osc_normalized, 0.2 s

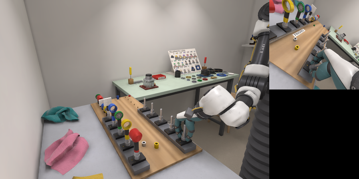R 468 -334 63, 0 0 -100, -28 -96 0, 16, tips 14 30 125, 24 61 125, 5 61 125, -10 42 56, -22 42 51. Base. Camera 979 -102 459, -67 -66 -34, -69 72 -4

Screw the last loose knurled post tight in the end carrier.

[0.000, 0.000, 0.000, 0.001, -0.003, 0.639, 0.45, 0.000, -0.027, 0.000, 0.001, 0.029, 0.000, 0.000, 0.033, 0.001, 0.001, -0.006, 0.007, 0.000, 0.000, 0.000, 0.000, 0.000, 0.000]
